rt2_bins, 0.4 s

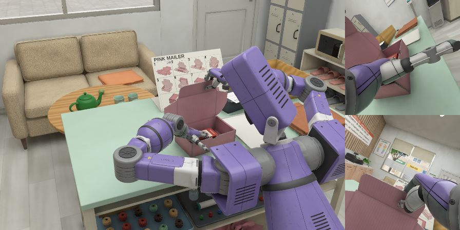R 621 2 1075, 57 28 -77, 79 8 61, 0, tips 16 38 123, 20 51 125, 6 50 125, -13 49 122. L 480 125 846, 5 -5 -100, -44 89 -6, 96, tips 122 -2 32, 27 -141 99, 6 -156 98, -16 -144 98. Base. Camera -591 642 1679, 81 -32 -48, -37 -93 -1

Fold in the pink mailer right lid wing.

0 136 129 117 136 53 127 255 128 127 129 128 127 128 128 128 128 128 128 128 128 128 128 128 128 128 0 128 128 128 128 128 128 125 128 128 125 129 129 128 128 128
